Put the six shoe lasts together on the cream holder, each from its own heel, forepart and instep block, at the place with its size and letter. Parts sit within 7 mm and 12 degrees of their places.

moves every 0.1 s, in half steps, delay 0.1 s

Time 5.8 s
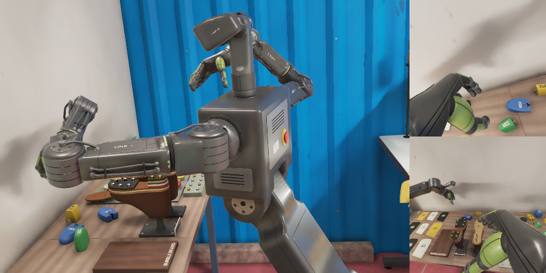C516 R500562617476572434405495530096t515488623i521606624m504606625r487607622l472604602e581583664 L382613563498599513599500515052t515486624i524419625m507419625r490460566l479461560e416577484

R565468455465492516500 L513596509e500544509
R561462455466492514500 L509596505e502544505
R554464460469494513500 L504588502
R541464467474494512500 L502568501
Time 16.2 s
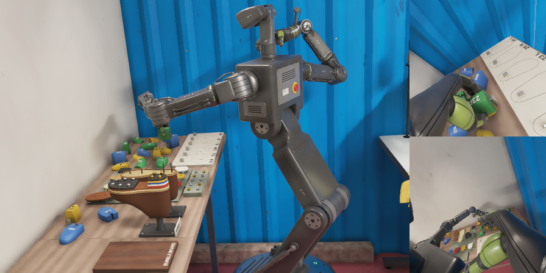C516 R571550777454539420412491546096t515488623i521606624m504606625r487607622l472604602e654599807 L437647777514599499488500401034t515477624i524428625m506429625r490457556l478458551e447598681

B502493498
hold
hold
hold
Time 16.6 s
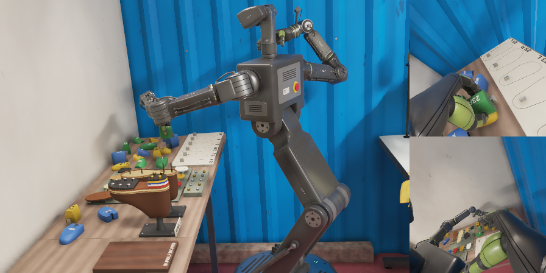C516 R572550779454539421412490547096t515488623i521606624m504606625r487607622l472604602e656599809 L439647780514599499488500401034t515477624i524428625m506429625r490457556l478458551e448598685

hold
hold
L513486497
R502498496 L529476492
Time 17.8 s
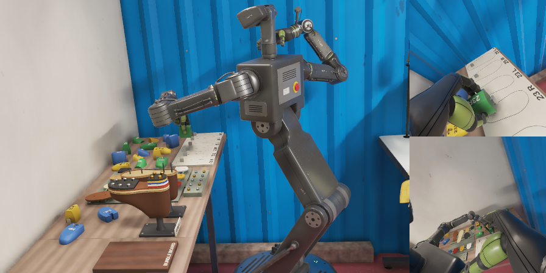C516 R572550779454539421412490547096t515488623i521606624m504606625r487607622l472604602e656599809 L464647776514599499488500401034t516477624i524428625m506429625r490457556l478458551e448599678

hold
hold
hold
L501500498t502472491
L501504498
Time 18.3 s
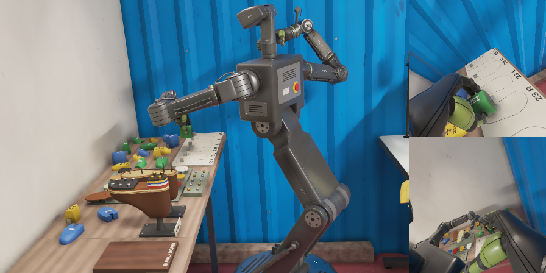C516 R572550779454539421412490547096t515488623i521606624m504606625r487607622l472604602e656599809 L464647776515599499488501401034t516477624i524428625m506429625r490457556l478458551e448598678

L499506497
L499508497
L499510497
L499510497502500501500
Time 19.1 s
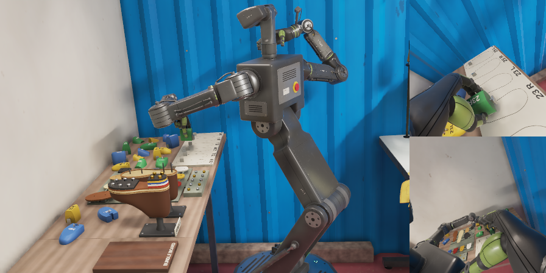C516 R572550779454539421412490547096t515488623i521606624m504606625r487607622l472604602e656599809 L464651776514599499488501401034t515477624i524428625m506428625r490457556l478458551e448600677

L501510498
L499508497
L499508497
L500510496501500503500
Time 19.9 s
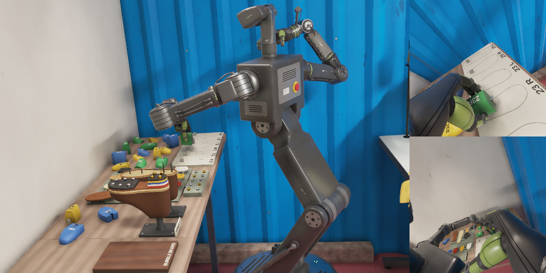C516 R572550779454539421412490547096t515488623i521606624m504606625r487607622l472604602e656599809 L464656776513599499486501401034t515477624i524428625m506428625r490457556l478458551e449602677

L499510497
L499510497
L499510497502500501500
L501508498
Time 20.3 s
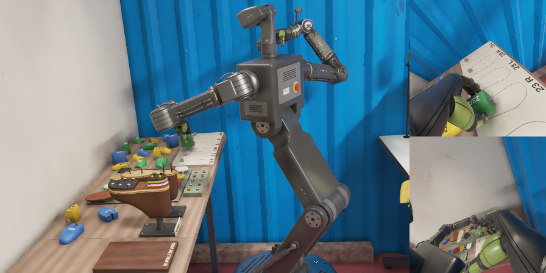C516 R572550779454539421412490547096t515488623i521606624m504606625r487607622l472604602e656599809 L464659776514599499486501401034t515477624i524428625m506428625r490457556l478458551e449603678

L499508497
L499508497
L501510498
L501510498
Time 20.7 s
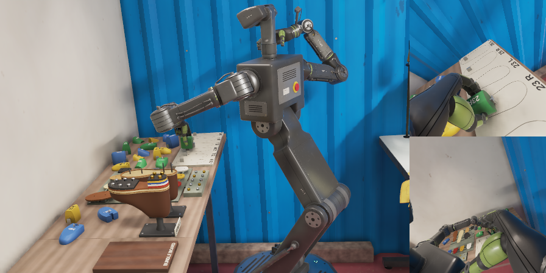C516 R572550779454539421412490547096t515488623i521606624m504606625r487607622l472604602e656599809 L464661776513599500486501401034t515477624i524428625m506428625r490457556l478458551e450605677

L499508497
L499508497
L501508498
hold
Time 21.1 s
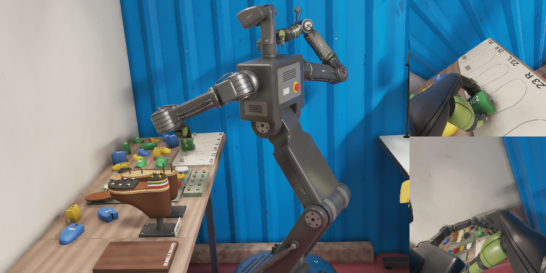C516 R572550779454539421412490547096t515488623i521606624m504606625r487607622l472604602e656599809 L464663776513599500486501401034t515477624i524428625m506428625r490457556l478458551e450606678

L499500497
hold
hold
L501498498t502479494i498512497m500510497
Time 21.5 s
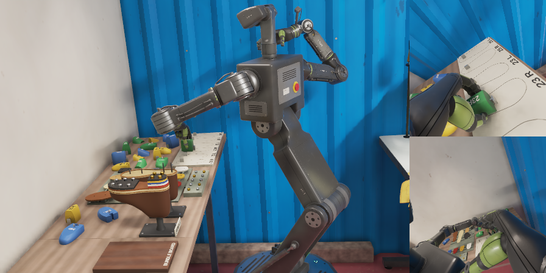C516 R572550779454539421412490547096t515488623i521606624m504606625r487607622l472604602e656599809 L464664776513599500486501401034t515477624i524428625m506428625r490457556l478458551e450606678

Lt501493499i499504499m500503499
L501496498t500501500i500499500m500499500
Lt500503500i501497500m500497500
Lt500504500i500495500m500495500
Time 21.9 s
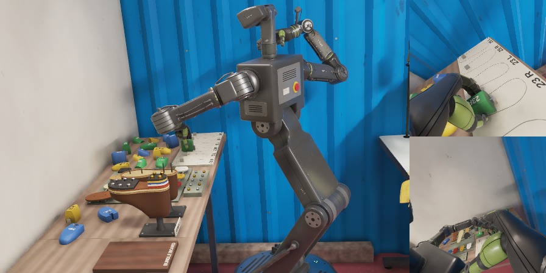C516 R572550779454539421412490547096t515488623i521606624m504606625r487607622l472604602e656599809 L464664776513599499486501401037t515479625i524426625m506427625r490457556l478458551e450606678

Lt500509500i500492500m500492500r500502503l500501504
Lt500507500i500496500m500495500r500503504l500501503
Lt500504500r500502507l501502506
Ll500501503
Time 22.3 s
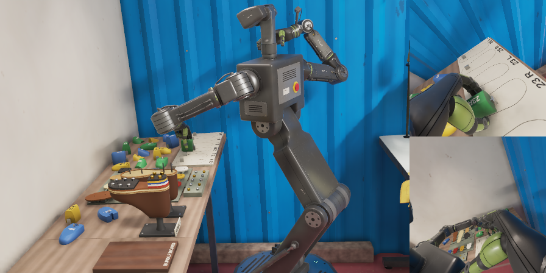C516 R572550779454539421412490547096t515488623i521606624m504606625r487607622l472604602e656599809 L464664776513599500486501401052t515487624i524420625m506420625r490459559l478459554e450606678

Lt500499500r500500504l500500503
L499494497l500500502
L497470496r500500502
L493446496500502500500i499500500r500500502
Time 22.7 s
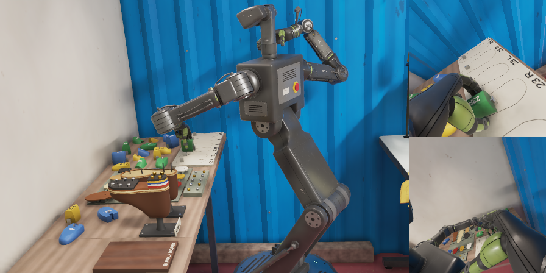C516 R572550779454539421412490547096t515488623i521606624m504606625r487607622l472604602e656599809 L464663775513599499486501401051t515486624i524420625m506420625r490460564l478460558e450606678

L486446493503512504500l501500501e490468493
L479460489507522508500e494478490
L475476487509530509500
L477484488509534509500
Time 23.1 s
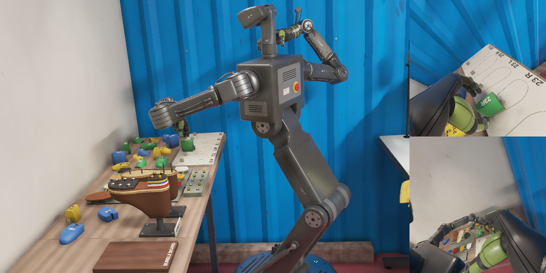C516 R572550779454539421412490547096t515488623i521606624m504606625r487607622l472604602e656599809 L460653774509600502475504403051t515486624i523420625m506420625r490460566l479461559e449601676

L475490487511534510500
L471492486511534510500
L468494484510534512500
L465494485512536513500
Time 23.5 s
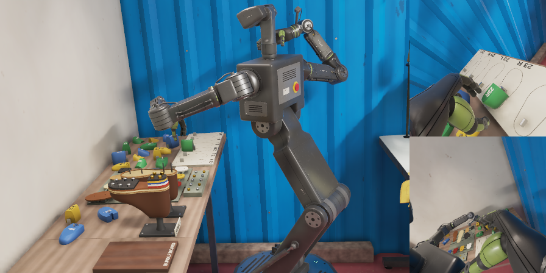C516 R572550779454539421412490547096t515488623i521606624m504606625r487607622l472604602e656599809 L454651772503600508451508413051t515486624i523420625m506420625r490460566l479460559e449602675

L462498483512536513500
L460500482510534512500
L458502481510534512500
L460502482510534512500
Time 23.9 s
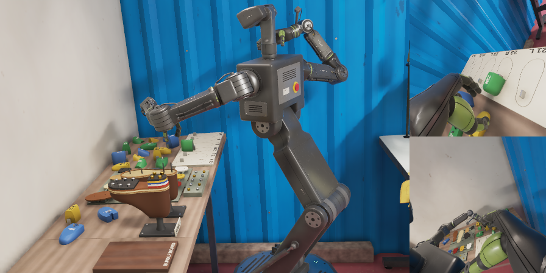C516 R572550779454539421412490547096t515488623i521606624m504606625r487607622l472604602e656599809 L445651769497599516429509430051t515486624i523420625m506420625r490460566l479460559e449603676

L462502483510536512500
L462502486510536512500
L463502484512534513500
L465502485512534511500
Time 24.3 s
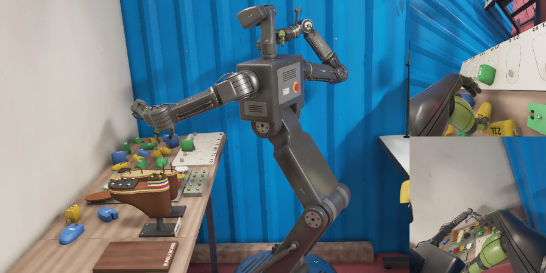C516 R572550779454539421412490547096t515488623i521606624m504606625r487607622l472604602e656599809 L436652766495597525413508452051t515486624i523420625m506420625r490460566l479460559e449603679

L463502484510534512500e496488525
L465502485510534512500
L469502486508530511500
L475502487507524508500
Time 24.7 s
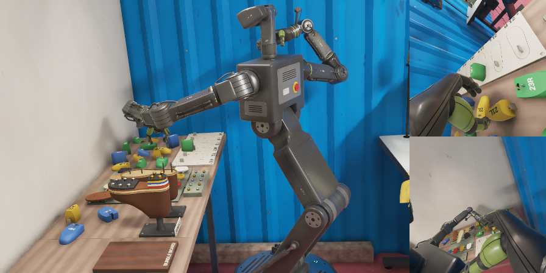C516 R572550779454539421412490547096t515488623i521606624m504606625r487607622l472604602e656599809 L428653763495594534403503476051t515486624i523420625m506420625r490460566l479460559e449602684

L486500493504514504500
hold
hold
hold
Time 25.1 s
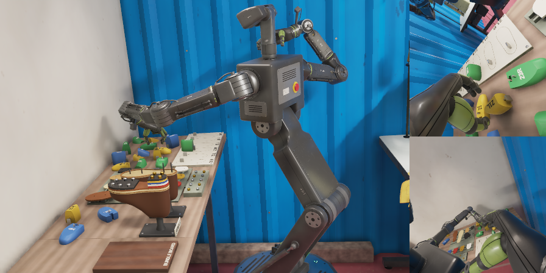C516 R572550779454539421412490547096t515488623i521606624m504606625r487607622l472604602e656599809 L426653763495593537401501485051t515486624i523420625m506420625r490460566l479460559e449601688

L499518497499498502500
L499538497
L501546498
L500546500
L500546500
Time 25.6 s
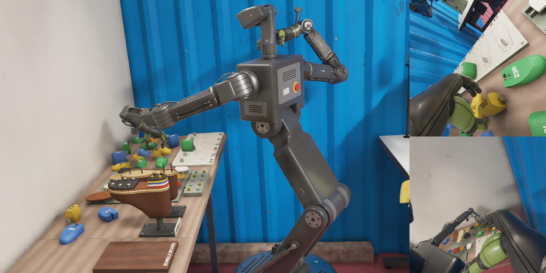C516 R572550779454539421412490547096t515488623i521606624m504606625r487607622l472604602e656599809 L425660762494593537401500484051t515486624i523420625m506420625r490460566l479460559e450604689

L501542498
L501524498
L501508498
hold
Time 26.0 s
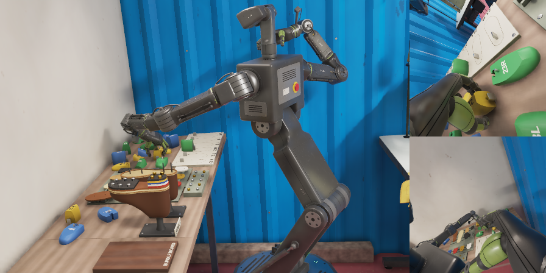C516 R572550779454539421412490547096t515488623i521606624m504606625r487607622l472604602e656599809 L425668763494593537401500484051t515486624i523420625m506420625r490460566l479460559e451608692

hold
Lt500494500i500506500m500506500
Lt500488500i500512500m500512500
Lt500488500i500512500m500512500
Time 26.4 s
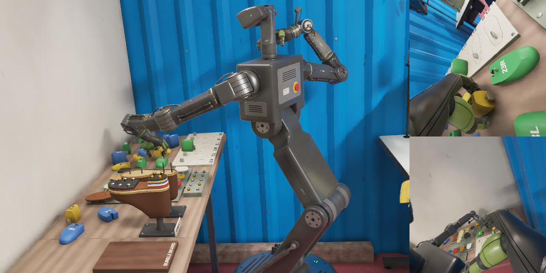C516 R572550779454539421412490547096t515488623i521606624m504606625r487607622l472604602e656599809 L425669763494593537401500484045t515483625i523423625m506423625r490460566l479460559e451608692

Lt500489500m500510500
Lt501494498i500503499m500501499r500500499
Lt502482495i499507498m500505497r500500497l500500498
Lt503472491i499512496m499510495
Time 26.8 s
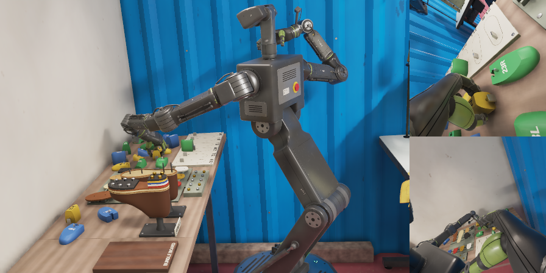C516 R572550779454539421412490547096t515488623i521606624m504606625r487607622l472604602e656599809 L425669763494593537401500484033t515478625i524429626m506430626r490460566l479460559e451608691

Li498514496r500500497l500500497
Lt503473491i498517495m499514495r500500497
Li498516496r500500497l501499498
Lr500500497l501499498
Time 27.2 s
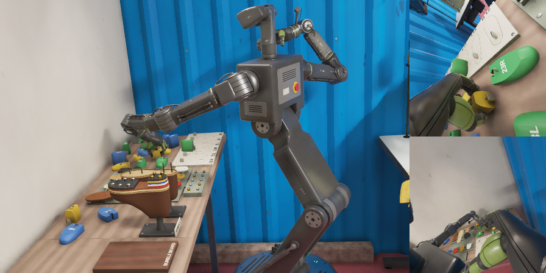C516 R572550779454539421412490547096t515488623i521606624m504606625r487607622l472604602e656599809 L425669763494593537401500484031t515476624i523429625m506431625r490460561l479460556e451608692

hold
Lr500500497l500500498
L502494496
L504486497500494500500r500499498l500500498
L508478497500484500500
L514478494500474500500e493494443
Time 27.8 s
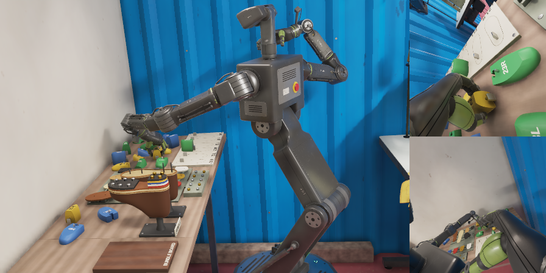C516 R572550779454539421412490547096t515488623i521606624m504606625r487607622l472604602e656599809 L426668763493593536402500482031t515476624i523429625m506431625r491460558l479460553e451608690

L519482494500466500500m500513496r499499499l500499499
L523486494502464501500
L529488492502464501500
L533490492500462500500r500499499
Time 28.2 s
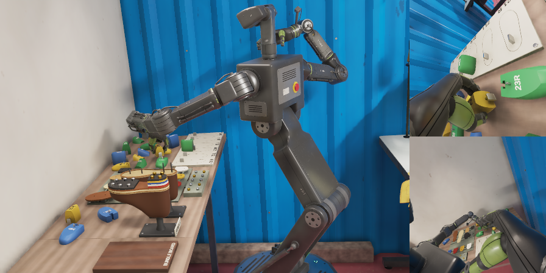C516 R572550779454539421412490547096t515488623i521606624m504606625r487607622l472604602e656599809 L429664762485593534408499460031t515476624i523429625m506431625r490458557l479459551e451607677

L539490493501462498500
L545490491501462498500
L548490489500462500500
L555490489500462500500
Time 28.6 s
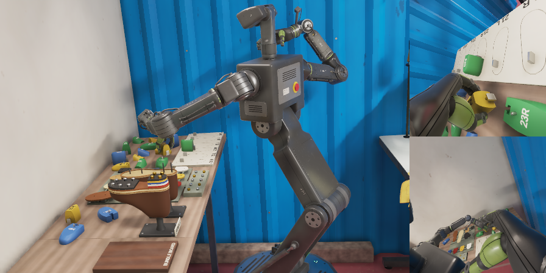C516 R572550779454539421412490547096t515488623i521606624m504606625r487607622l472604602e656599809 L437663760476593528423499436031t515476624i523429625m506431625r490458556l478458551e452606664

L556490490501464498500
L552492490501464498500
L545494491501462498500
L539494493500462500500
